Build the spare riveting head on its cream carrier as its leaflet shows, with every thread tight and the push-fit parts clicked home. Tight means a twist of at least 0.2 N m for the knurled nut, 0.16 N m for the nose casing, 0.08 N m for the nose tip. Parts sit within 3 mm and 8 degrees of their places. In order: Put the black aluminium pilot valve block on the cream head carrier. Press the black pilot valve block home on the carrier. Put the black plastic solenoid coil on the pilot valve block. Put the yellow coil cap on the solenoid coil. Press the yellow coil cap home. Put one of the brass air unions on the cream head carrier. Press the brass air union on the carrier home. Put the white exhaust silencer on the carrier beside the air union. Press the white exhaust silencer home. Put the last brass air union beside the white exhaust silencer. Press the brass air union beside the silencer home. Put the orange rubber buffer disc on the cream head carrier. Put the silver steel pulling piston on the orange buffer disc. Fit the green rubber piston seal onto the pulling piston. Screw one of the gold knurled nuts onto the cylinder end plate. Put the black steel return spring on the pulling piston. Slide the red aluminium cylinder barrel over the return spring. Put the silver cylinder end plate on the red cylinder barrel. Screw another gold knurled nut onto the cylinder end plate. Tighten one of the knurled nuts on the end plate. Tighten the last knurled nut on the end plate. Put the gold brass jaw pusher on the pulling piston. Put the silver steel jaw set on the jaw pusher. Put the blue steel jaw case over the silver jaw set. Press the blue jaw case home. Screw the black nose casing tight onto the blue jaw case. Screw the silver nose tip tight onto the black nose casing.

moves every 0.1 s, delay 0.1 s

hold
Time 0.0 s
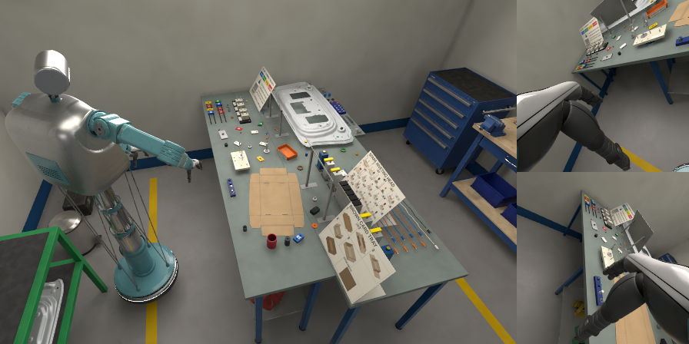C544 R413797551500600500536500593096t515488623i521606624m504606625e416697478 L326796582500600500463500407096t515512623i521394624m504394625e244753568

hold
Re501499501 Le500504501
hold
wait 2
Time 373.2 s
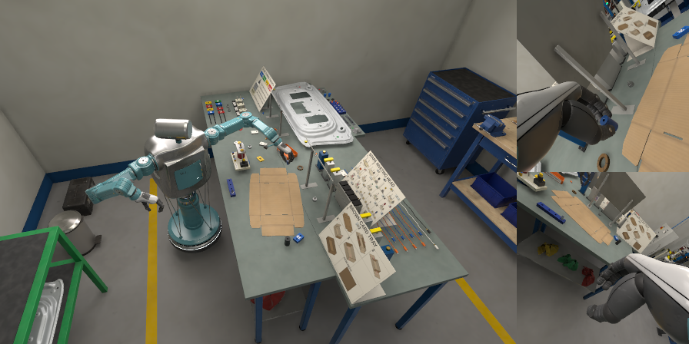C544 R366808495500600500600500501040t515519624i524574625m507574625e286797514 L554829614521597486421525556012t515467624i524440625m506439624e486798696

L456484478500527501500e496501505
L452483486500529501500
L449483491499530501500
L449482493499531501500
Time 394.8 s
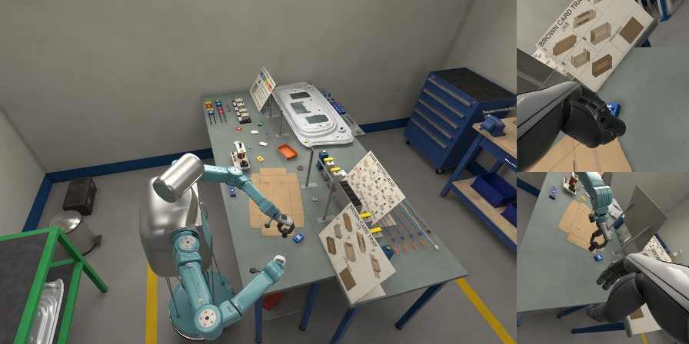C544 R527808403500600500542500591040t515519624i524574625m507574625e464764335 L542843488500600500400500499024t515473624i523433625m507434625e469790547

L470480543500498500500e479490548
L469481543500498501500e476490545
L469481543500498501500e473489543
L469481543500497501500e471488540
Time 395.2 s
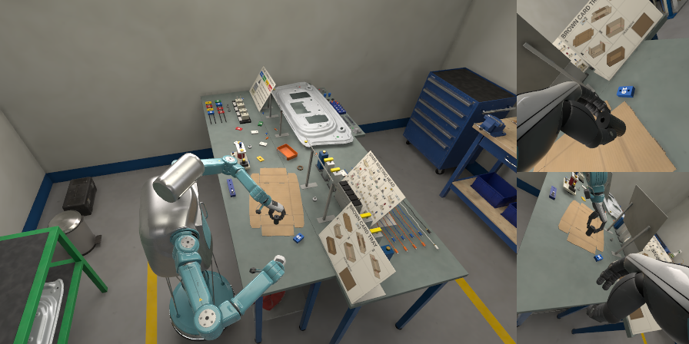C544 R527808403500600500542500591040t515519624i524574625m507574625e464764335 L528834508501600500400501496024t514473624i524433625m507434625e459786567

L469480543500497501500e468487538
L469481543e465486536
L469481543500498501500e462485534
L469480543500497501500e459484531
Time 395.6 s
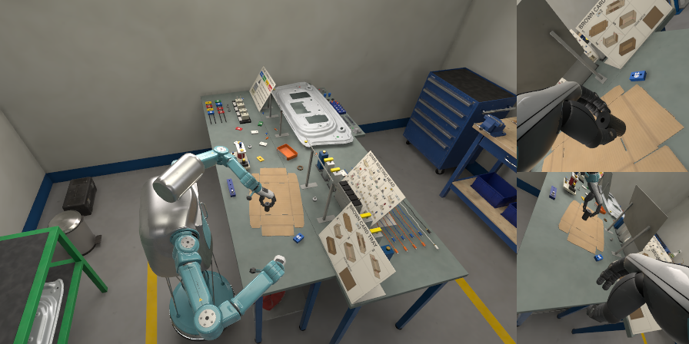C544 R527808403500600500542500591040t515519624i524574625m507574625e464764335 L517827524501600500400501493024t514473624i524433625m507434625e444780582

L469480543e456483528
L470480543500498500500e452482525
L470481543500498500500e450481521
L469481542500498501500e450480516
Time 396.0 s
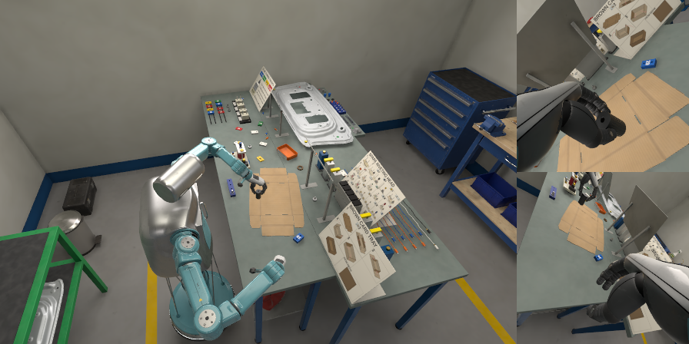C544 R527808403500600500542500591040t515519624i524574625m507574625e464764335 L504819542501600500401501490024t514473624i524433625m507434625e424773593

L469481542500498501500e448480512
L472482540500497500500
L475484535
L480488527500499501500
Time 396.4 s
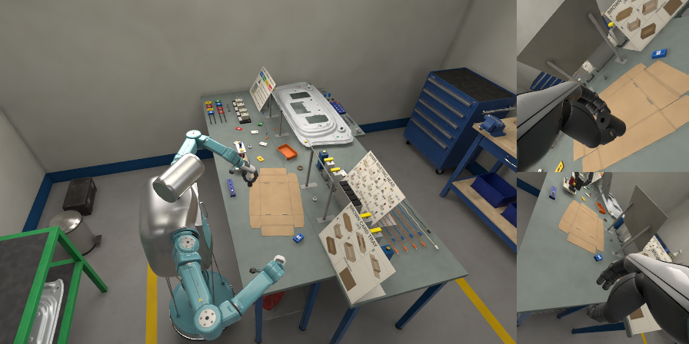C544 R527808403500600500542500591040t515519624i524574625m507574625e464764335 L492812559501600500401501487024t514473624i524433625m507434625e403765597

L487491518500499501500
L493495510t503482495m499509497
hold
L500499501
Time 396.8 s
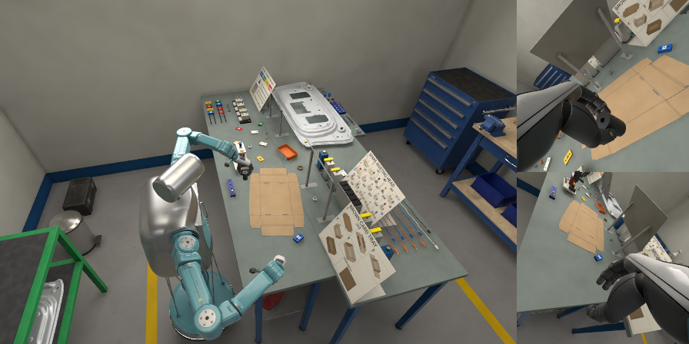C544 R527808403500600500542500591040t515519624i524574625m507574625e464764335 L486809566500600500401500486024t515473624i524433625m506434625e397763596

hold
hold
B500501500
B499506500
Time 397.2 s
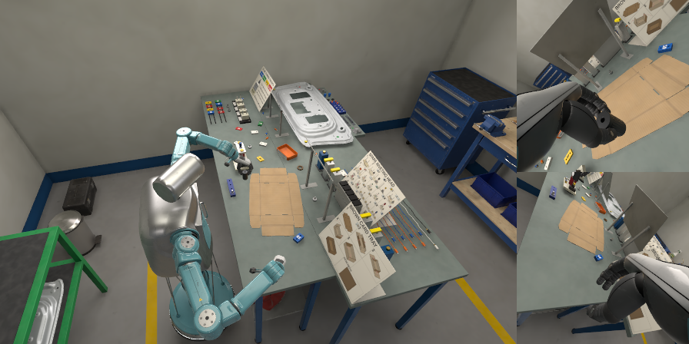C544 R527808403500600500542500591040t515519624i524574625m507574625e464764336 L487808566500600500401500486024t515473624i524433625m506435625e397763596

B498515500
B497527500
B495538500
B494547500
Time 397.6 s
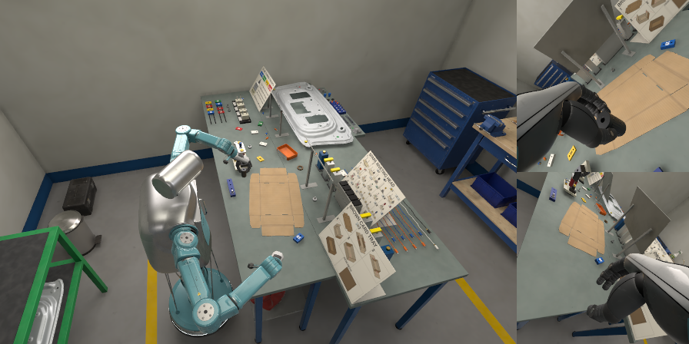C544 R523809413500600500542500591040t515519624i524574625m507574625e460764346 L483808575500600500401500486024t515473624i524433625m506435625e394763607

B493553501
B493559501
B493563500
B492565500
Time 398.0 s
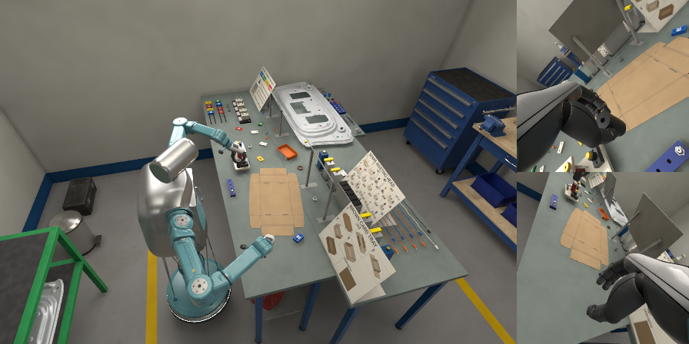C544 R514808437500600500542500591040t515519624i524574625m507574625e451764370 L474808600500600500401500486024t515473624i524433625m506435625e384763630

B492565501
B492562501
B493558500
B493552500
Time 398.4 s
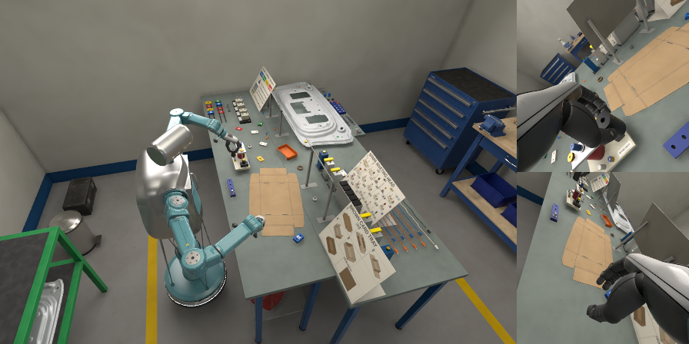C544 R504808464500600500541500591040t515519624i524574625m507574625e442764396 L463809626500600500401500485024t515473624i524433625m506435625e374763656

B494545500
B496537500
Lt501482495m500508497 B497527500
B498515500
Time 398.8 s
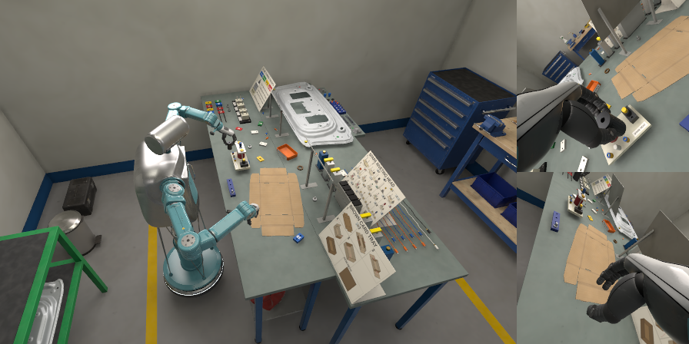C544 R498808480500600500541500591040t515519624i524574625m507574625e436764412 L457809642500600499401500485024t515473624i524433625m506435625e368763672

hold
L500498497501500500500
hold
hold
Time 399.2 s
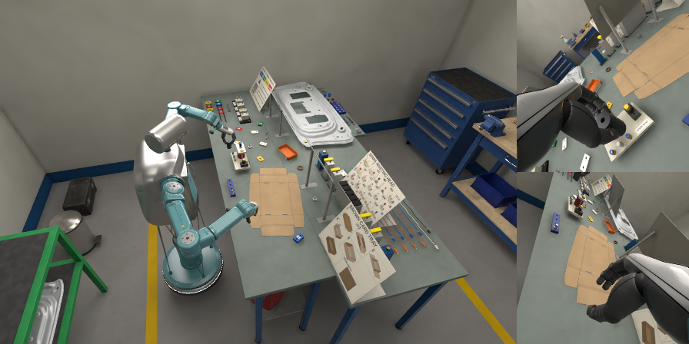C544 R498809480500600500541500591040t515519624i524574625m507574625e435764412 L457808642500600500401500485024t515473624i524433625m506435625e367763673

hold
L500500500
hold
hold
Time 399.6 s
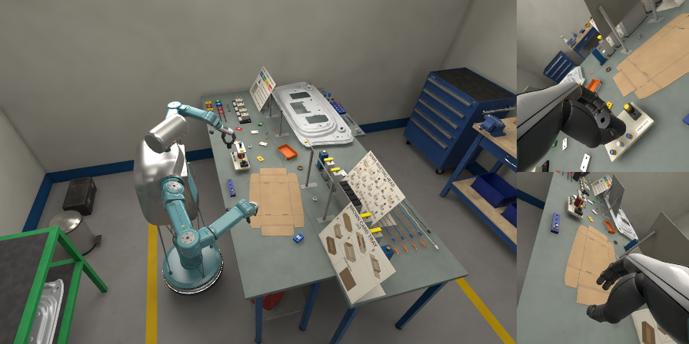C544 R498808480500600500541500591040t515519624i524574625m507574625e435764412 L457808643500600500401500485024t515473624i524433625m506435625e367763673

hold
L502499502500497500500
L504499505500493500500
L507499509500486500500
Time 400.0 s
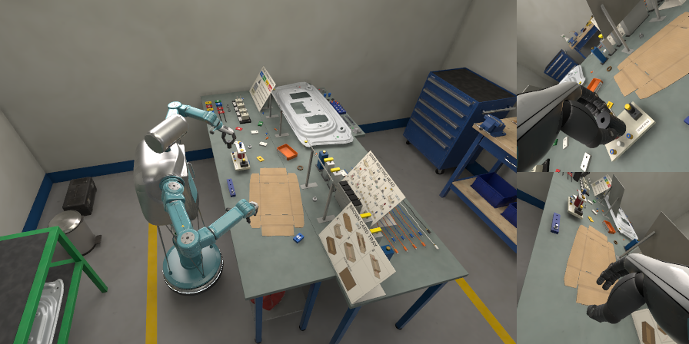C544 R498808481500600500541500591040t515519624i524574625m507574625e435764413 L457808644500600500402500481024t515473624i524433625m506435625e369763673

L511499513500481500500
L514499517500475500500
L516499521500470500500
L518499522501468500500
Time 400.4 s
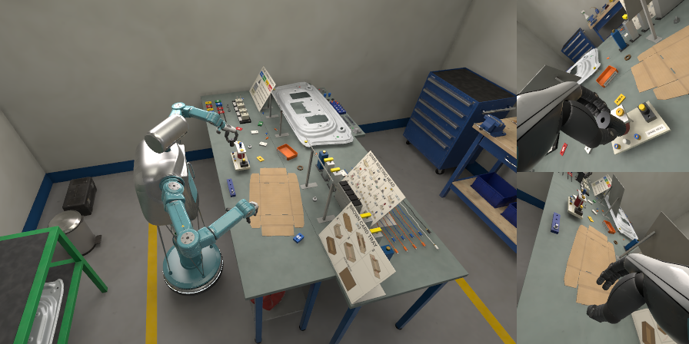C544 R498808481500600500541500591040t515519624i524574625m507574625e435764413 L463808651500600499414500449024t515473624i524433625m506435625e377766673

L518499522501468500500
L518499522501468500500
L517500521501469500500
L515502519501472500500e529503493
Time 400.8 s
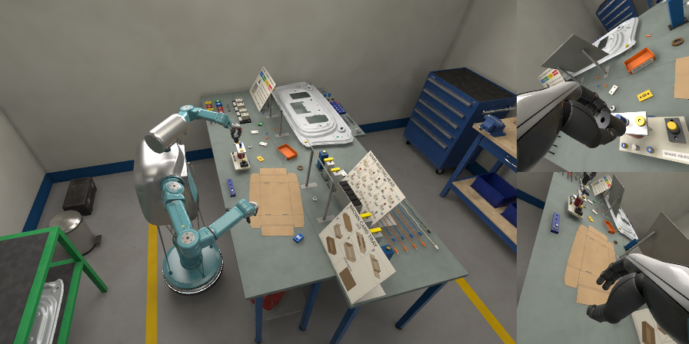C544 R498808481500600500541500591040t515519624i524574625m507574625e435764413 L470808660500600500446500416024t515473624i524433625m506435625e391769671

L513506516501476500500
L510509512500482500500
L506512507500489500500
L503510504501495499500
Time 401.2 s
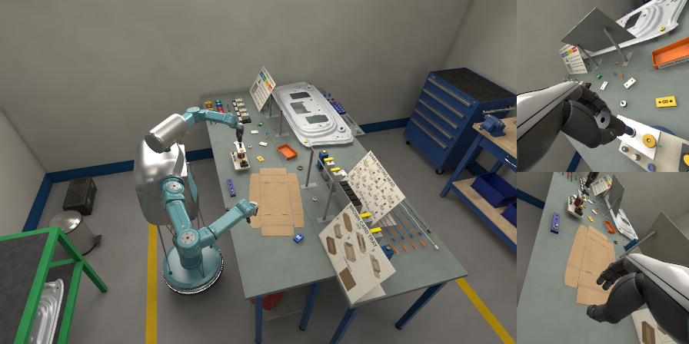C544 R498808481500600500541500591040t515519624i524574625m507574625e435764413 L475812665500600500471499404024t515473624i524433625m506435625e400771668

L501508501501498499500
L500504500
Lt500482495
hold
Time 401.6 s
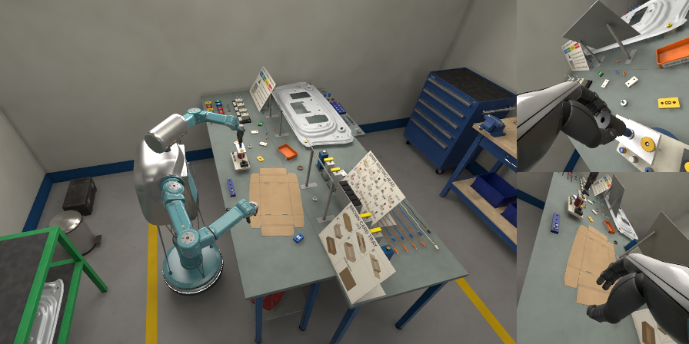C544 R498808481500600500541500591040t515519624i524574625m507574625e435764413 L475814665500600500473501404024t514473624i524434625m506435625e400772668

hold
L499501500
L499502499500500501500
L500506499
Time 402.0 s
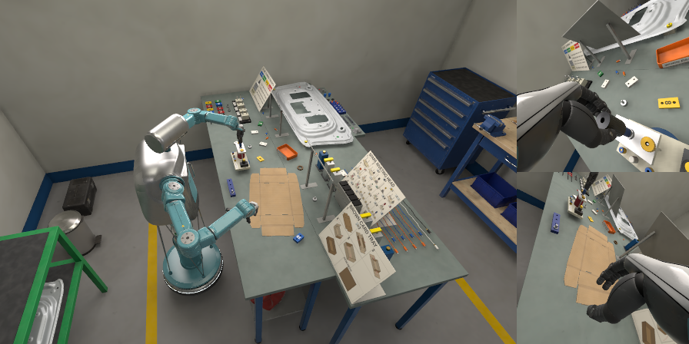C544 R498808481500600500541500591040t515519624i524574625m507574625e435764413 L475815665500600500473500404024t514473624i524434625m506435625e400772668

L500509499
L500513500
L500515500
L500517500
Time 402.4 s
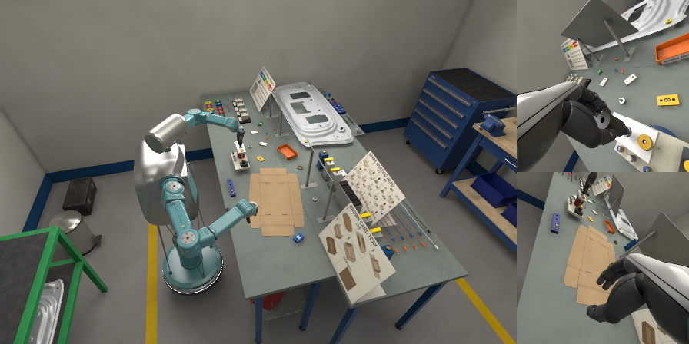C544 R498808481500600500541500591040t515519624i524574625m507574625e435764413 L475820665499600500473500404024t514473624i524434625m506435625e400774668

L500516500
L500513500
L500507500
L500503500
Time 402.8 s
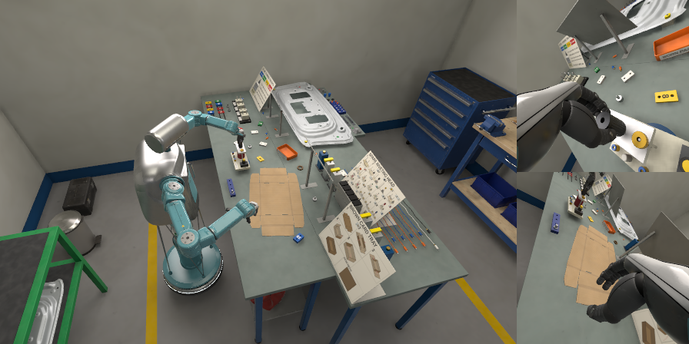C544 R498808481500600500541500591040t515519624i524574625m507574625e435764413 L475825665499600500473500404024t514473624i524434625m506435625e400776668

hold
Lt502482495
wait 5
L500499499
hold
hold
L500500499499522500500
L500500499499545500500
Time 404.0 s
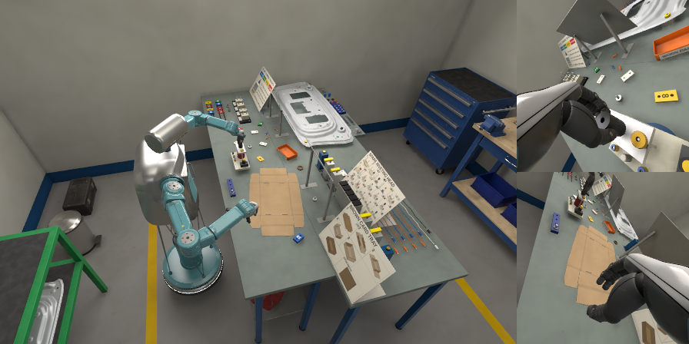C544 R498808481500600500541500591040t515519624i524574625m507574625e435764413 L475826665499600500462500407024t514473624i524434625m506434625e397776669

L499499499500555500500e457485513
L499500499500555500500
L500500498499552500500
L499500498499548500500t503483495m500509496
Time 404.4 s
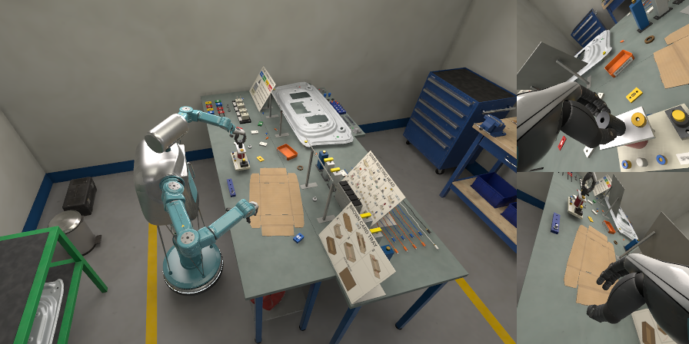C544 R498808481500600500541500591040t515519624i524574625m507574625e435764413 L475826665499600501405499468024t514473624i524433625m506434625e382771673

L500500499499535499500t501492498i499505499m500504498
Lt501500500i500499500m500501500
L503497499t500501500m500499500
L508493500500501500500t500501500i500498500m500498500
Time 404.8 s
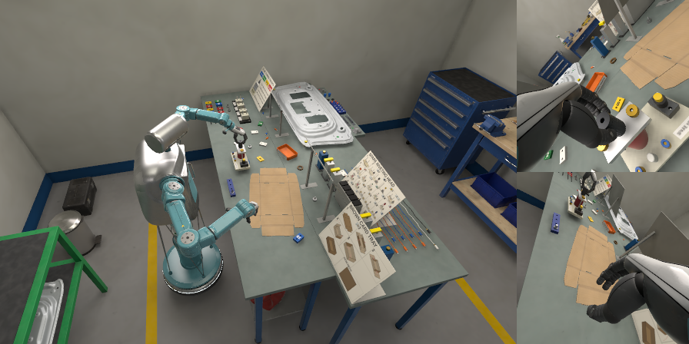C544 R498808481500600500541500591040t515519624i524574625m507574625e435764413 L475825665500600501400500490028t514476625i524432625m506433625e380770673

L512492505t500501500i500498500m500498500
L513493511t500500499i500496500m500496500
L515495514t500501499i500492500m500492500
L516497511i500494500
